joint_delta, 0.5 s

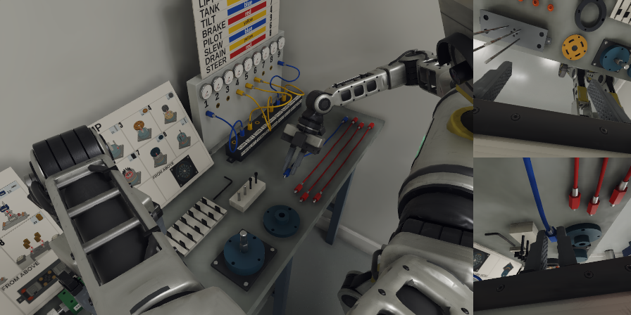R joints 57 59 -78 110 89 -51 -49, 401 -137 68, 8 57 -82, -99 0 -10, 15. L joints -16 118 21 100 117 -89 19, 386 406 317, 0 0 -100, 0 -100 0, 110. Torso joints 435. Base. Camera 117 502 735, 45 -60 -67, -82 -57 -4

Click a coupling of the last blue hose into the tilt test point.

R582545476580253373449485 B500500500
